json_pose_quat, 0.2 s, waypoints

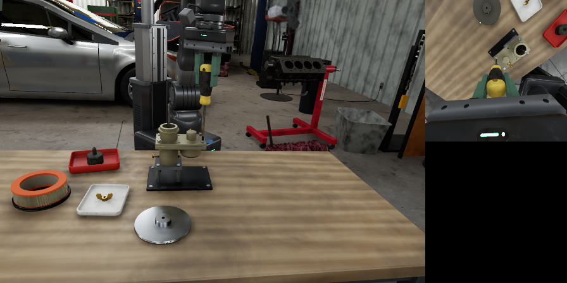R 396 -283 297, 1 0 -100, -98 -18 -1, 32. Base. Camera 863 -846 439, -56 73 -39, 77 63 7
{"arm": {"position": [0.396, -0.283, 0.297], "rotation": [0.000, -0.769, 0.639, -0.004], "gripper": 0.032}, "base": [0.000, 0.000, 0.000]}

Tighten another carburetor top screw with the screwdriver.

{"arm": {"position": [0.397, -0.282, 0.294], "rotation": [0.000, -0.585, 0.811, -0.003], "gripper": 0.022}}
